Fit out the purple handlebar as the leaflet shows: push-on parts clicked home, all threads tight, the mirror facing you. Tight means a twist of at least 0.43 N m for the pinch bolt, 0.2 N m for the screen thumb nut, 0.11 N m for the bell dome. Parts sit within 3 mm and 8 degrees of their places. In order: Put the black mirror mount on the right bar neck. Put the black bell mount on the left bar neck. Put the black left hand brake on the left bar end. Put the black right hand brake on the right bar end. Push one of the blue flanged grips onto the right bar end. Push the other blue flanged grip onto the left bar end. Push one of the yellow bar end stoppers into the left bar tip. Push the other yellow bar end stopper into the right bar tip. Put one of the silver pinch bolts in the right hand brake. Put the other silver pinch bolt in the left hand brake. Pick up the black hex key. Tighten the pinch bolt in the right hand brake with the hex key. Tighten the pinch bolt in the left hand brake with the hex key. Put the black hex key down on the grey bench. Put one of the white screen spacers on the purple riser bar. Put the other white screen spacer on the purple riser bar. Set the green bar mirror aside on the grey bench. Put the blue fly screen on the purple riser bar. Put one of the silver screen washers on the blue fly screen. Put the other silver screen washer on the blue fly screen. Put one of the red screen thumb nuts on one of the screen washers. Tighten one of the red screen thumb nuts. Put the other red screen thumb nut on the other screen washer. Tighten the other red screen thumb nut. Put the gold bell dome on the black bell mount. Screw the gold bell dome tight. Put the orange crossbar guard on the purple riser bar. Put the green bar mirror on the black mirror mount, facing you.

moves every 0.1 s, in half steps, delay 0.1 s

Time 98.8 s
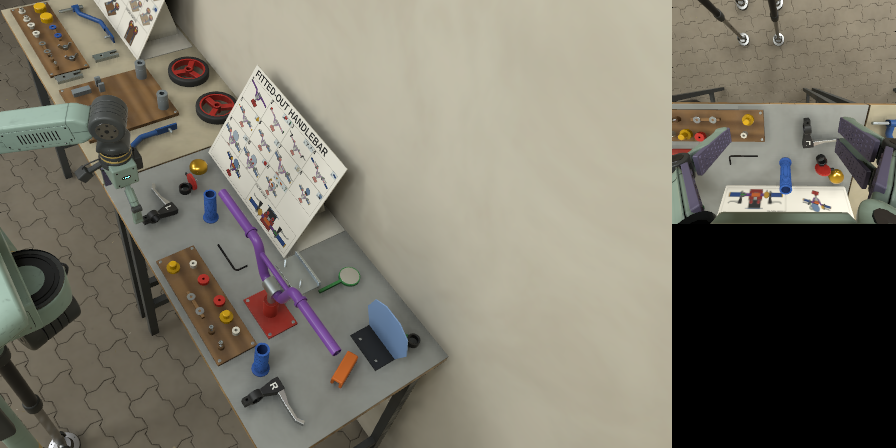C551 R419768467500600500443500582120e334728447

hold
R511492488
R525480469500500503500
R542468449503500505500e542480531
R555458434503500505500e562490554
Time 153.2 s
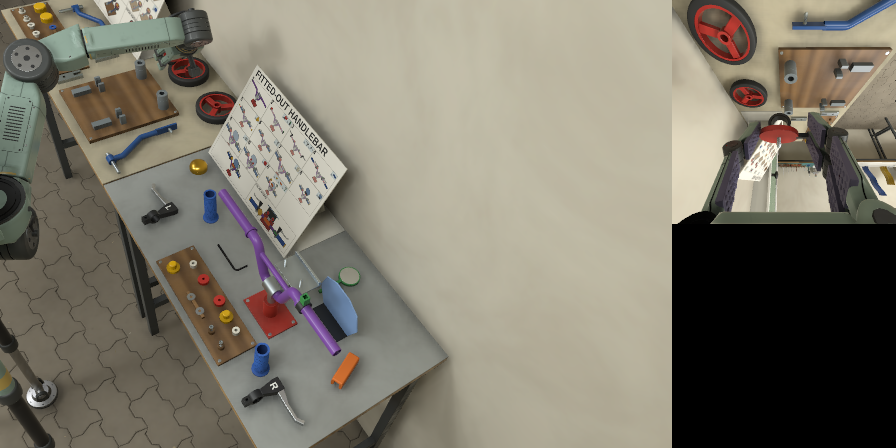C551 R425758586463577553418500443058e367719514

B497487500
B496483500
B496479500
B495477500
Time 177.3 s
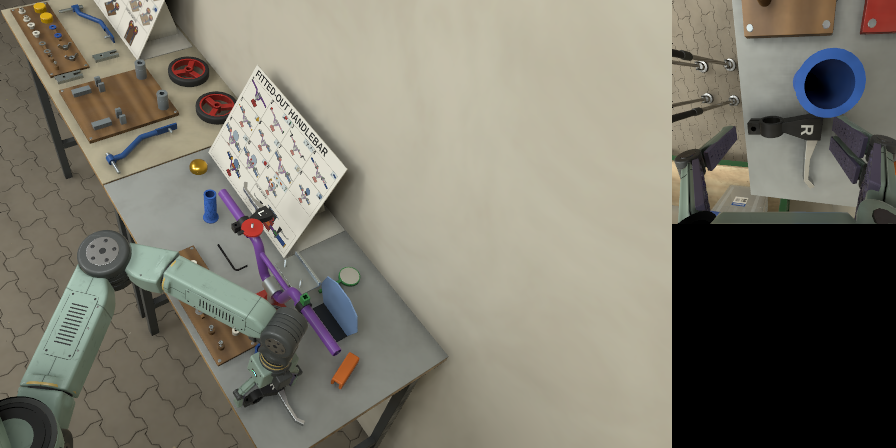C551 R505807378489599496581511557110e426746412

R500516500
hold
hold
R500500500
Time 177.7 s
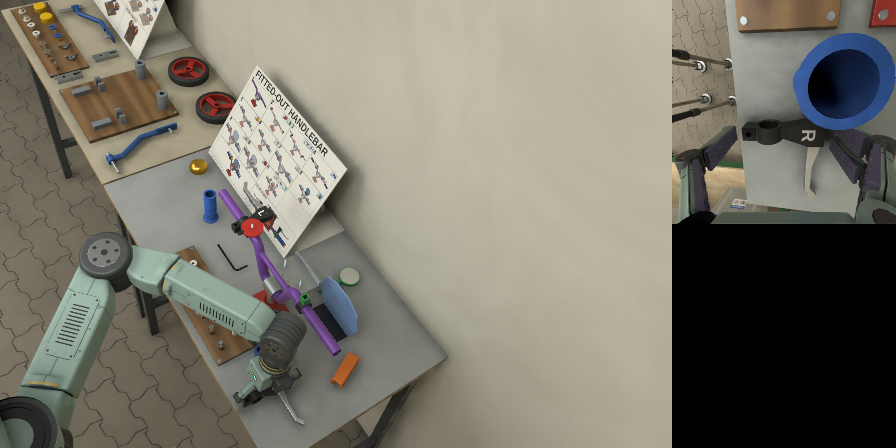C551 R505810378489599496581511557110e426747412

hold
R500500500500500500460
R500500500500500500460
R500500500500500500460
R500500500500500500460
R500500500500500500460
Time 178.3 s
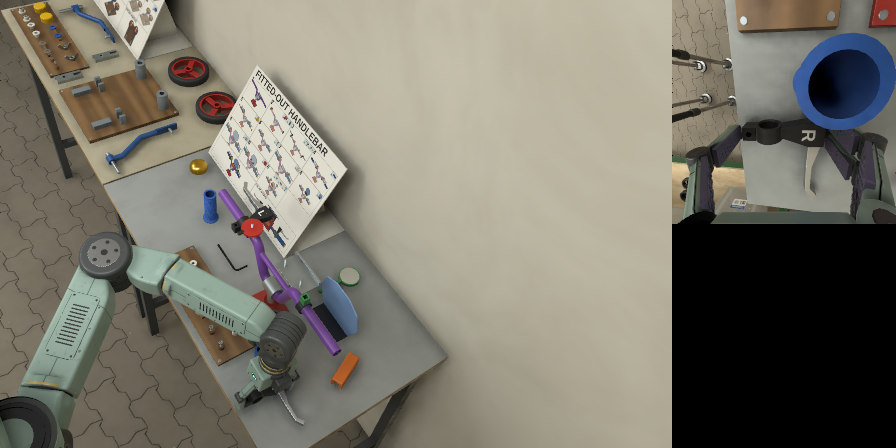C551 R505810378489599496581511557098e426747412

R500500500500500500490
R500500500500500500490
R500500500500500500490
hold
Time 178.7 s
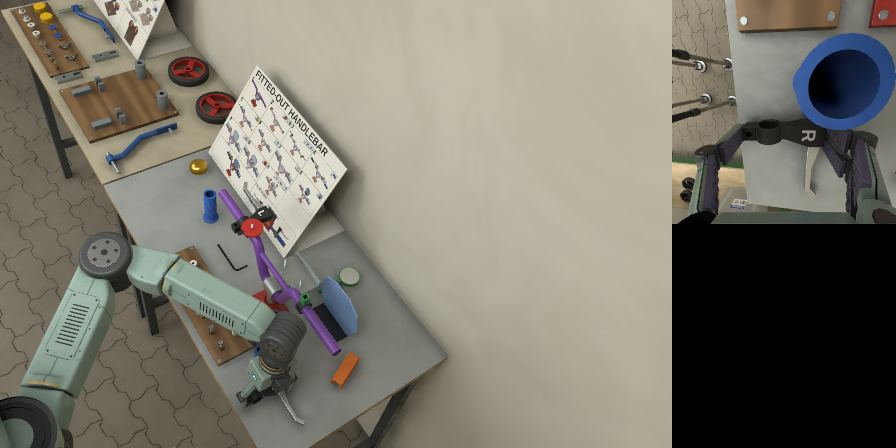C551 R505810378489599496581511557093e426747412

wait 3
R501470498
R501436496502500501500
R505406486504500501500
R508392473506500502500e524442481
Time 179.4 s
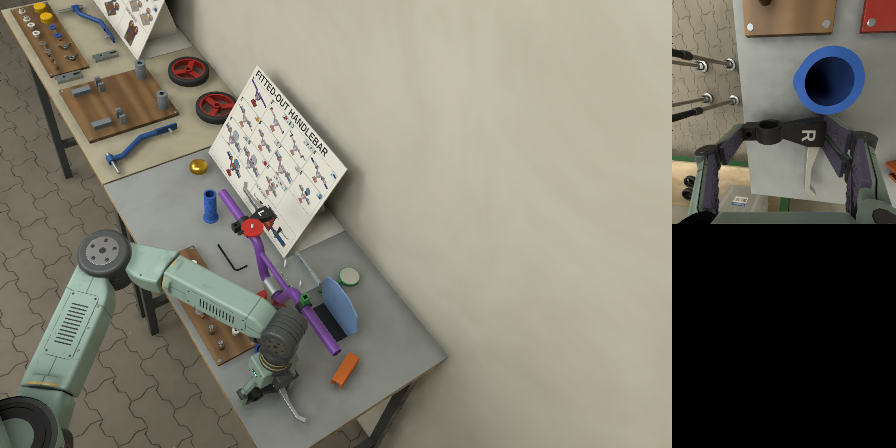C551 R505804378489599497581511557093e427744411

R512384465507500504500e535438475
R519382461507500504500e539436471
R531390453506502500500
R546402447504502498500
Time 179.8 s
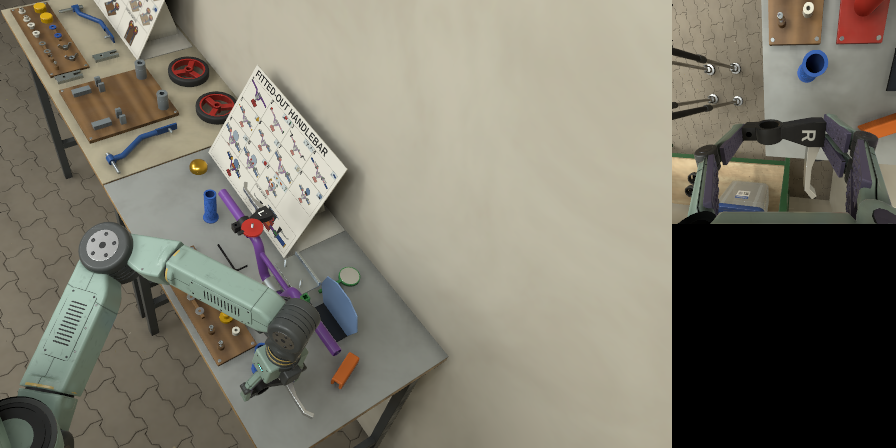C551 R507783372488599501581510558093e433730406

R571422453501500496500
R593442470500500494500
R607464506498502490500
R607482541498502487500
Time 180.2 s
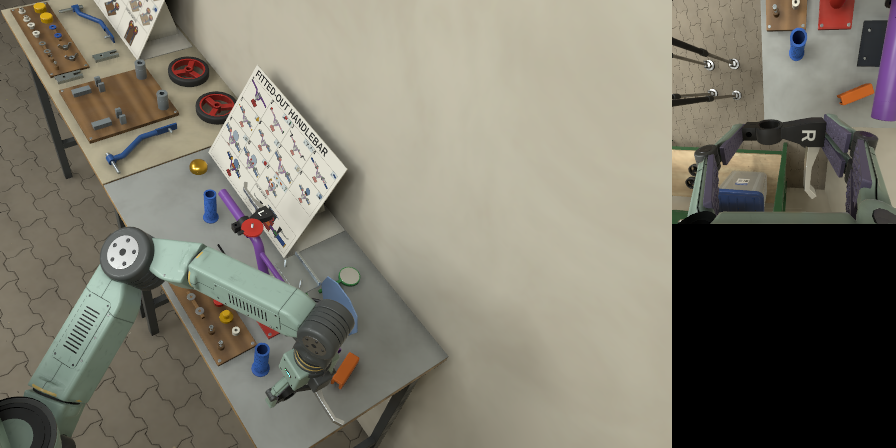C551 R522762362490599503582507557093e448721396

R605494563496500486500
R594502569498500487500
R553518560499500492500
R513528543501500493500
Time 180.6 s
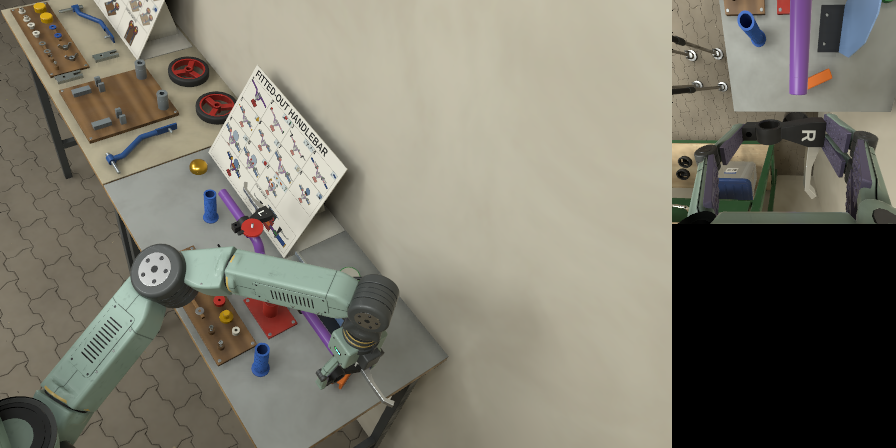C551 R543759372497600500583503556093e460723390

R498524530
R497514516
R499506507
hold
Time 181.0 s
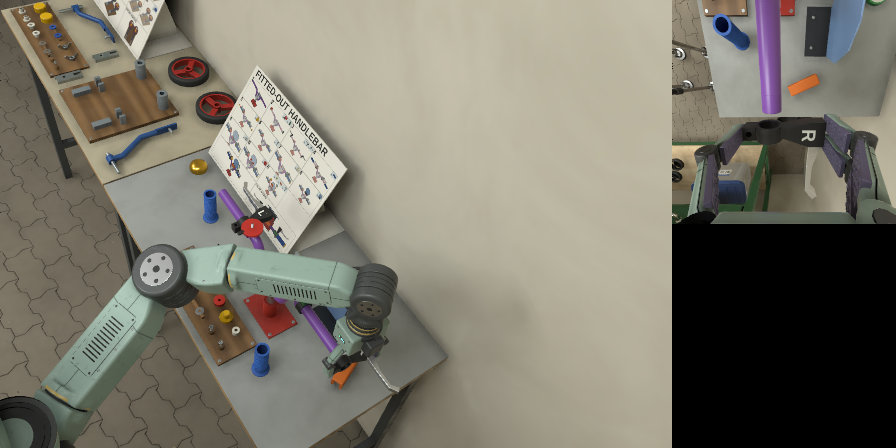C551 R545763379500600500583500556093e459726393

hold
hold
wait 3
R500500503499500502500
R499500507
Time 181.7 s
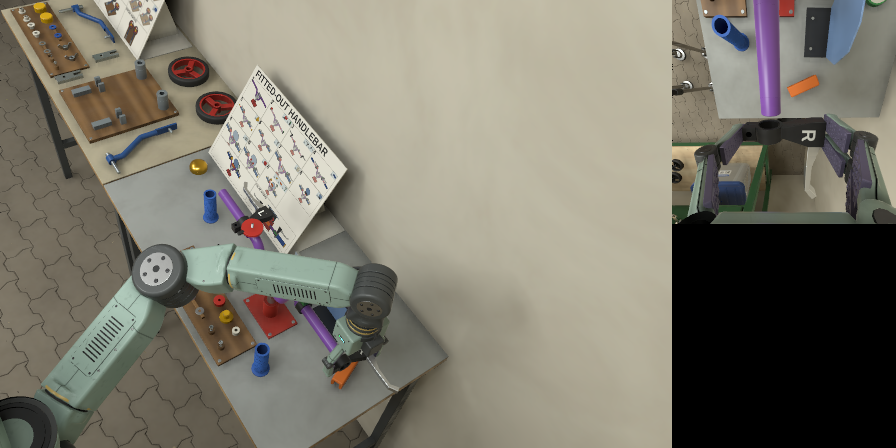C551 R545764379500600500583500556093e458726393

R496500510e502508504
R492500512
R491500513
R492500512
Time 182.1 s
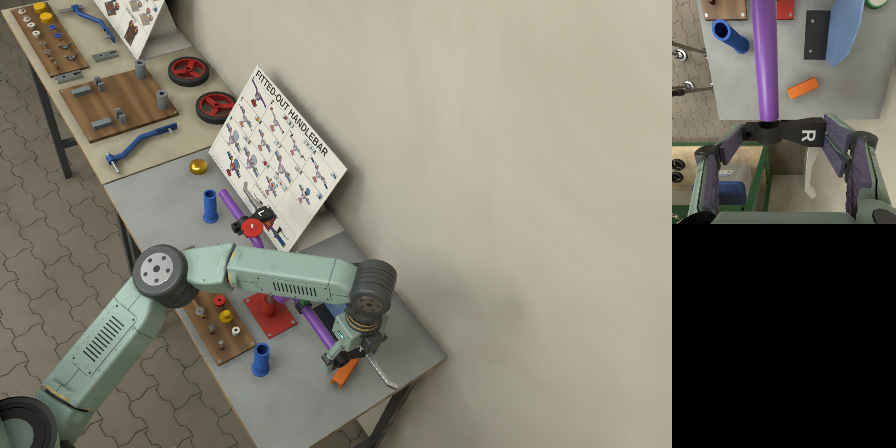C551 R544764381499600500583501556093e458727394

R494500510
R493500508
R496500505
hold
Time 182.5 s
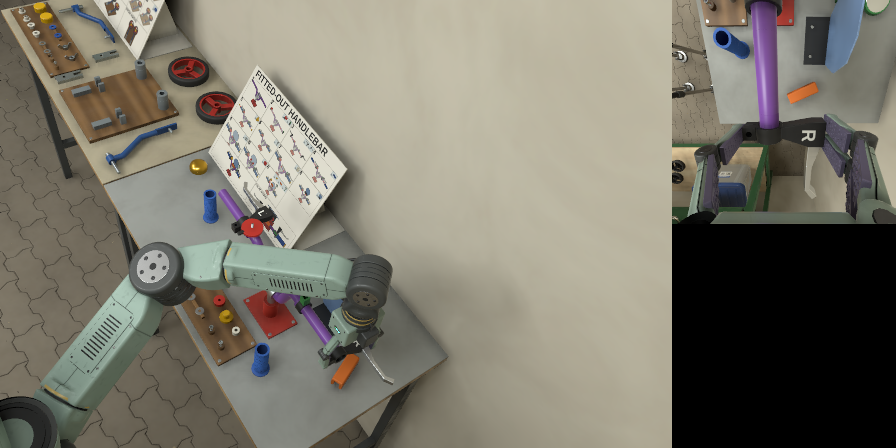C551 R543764383500600500583501556093e456727395

hold
R482500527
R465500552
R453500565499498502500
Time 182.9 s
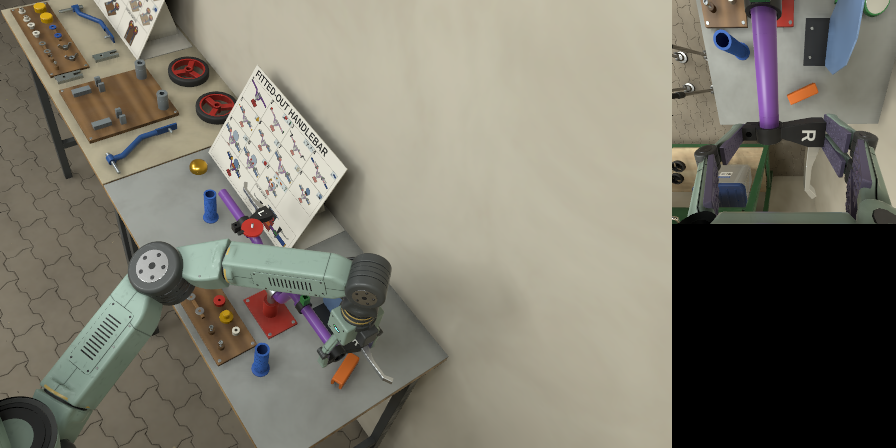C551 R541764385499600500583501556093e455727396

R456500562
R457500561
R458500559
R469500544
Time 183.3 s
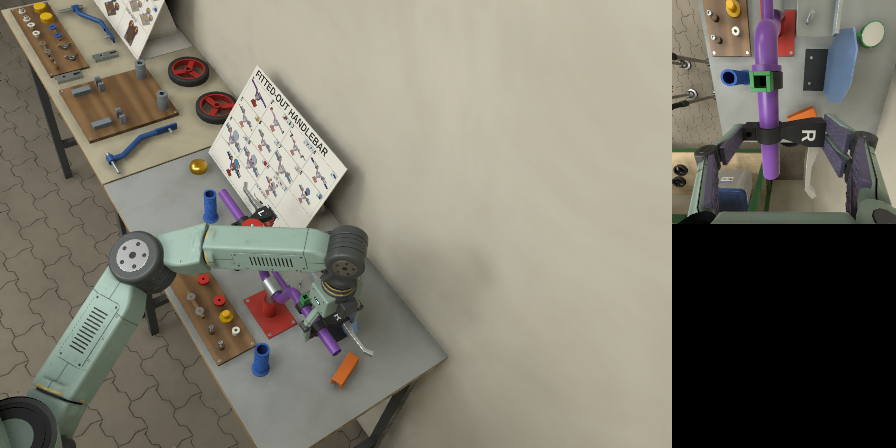C551 R532764399499600499582502557093e446727401

R483500525
R488500516504504501500
R490500515506506502500
R488500516505506504500
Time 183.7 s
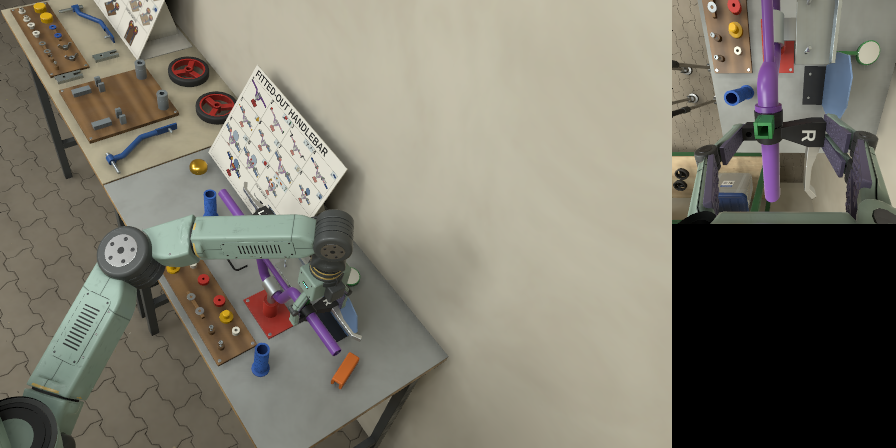C551 R527764405499600500583501556093e441728402

R487500521506506505500
hold
hold
R496500505500498500500
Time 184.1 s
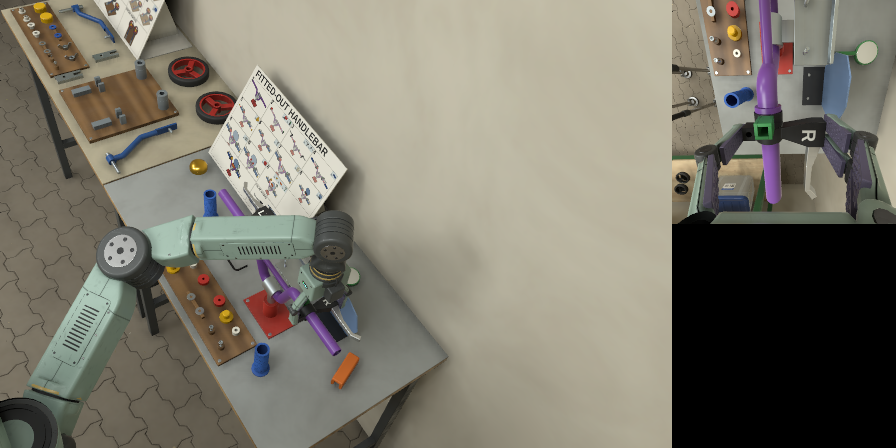C551 R527764405498600501584501555093e441727402

R502500494496494499500
R504500493496496499500
hold
hold
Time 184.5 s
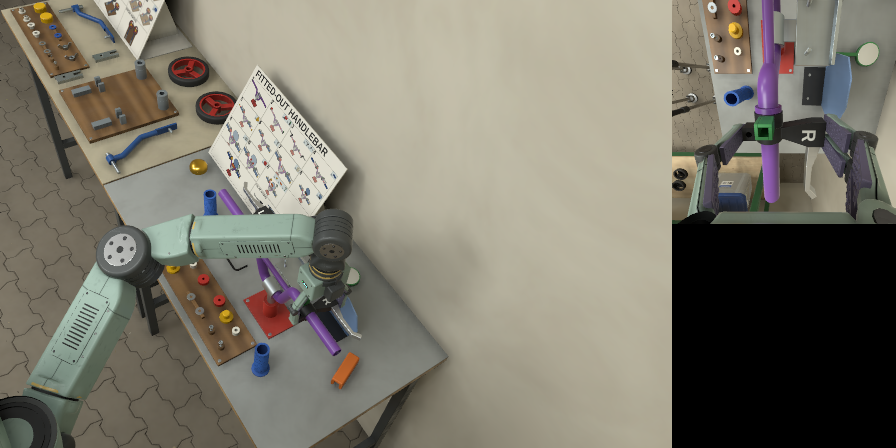C551 R527764405499600499582501557093e441727403

R501500496498498499511
R502500494
hold
hold
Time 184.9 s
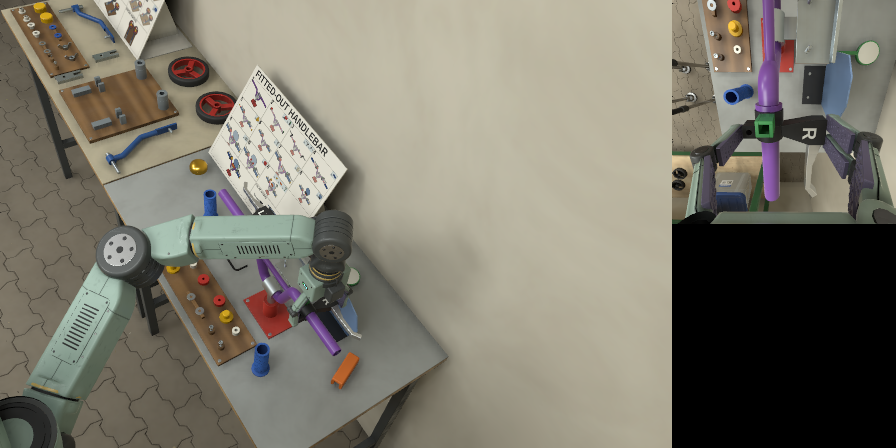C551 R528764405499600499582501557101e441727403

R500498500
R500486500
R500472500
R500466500
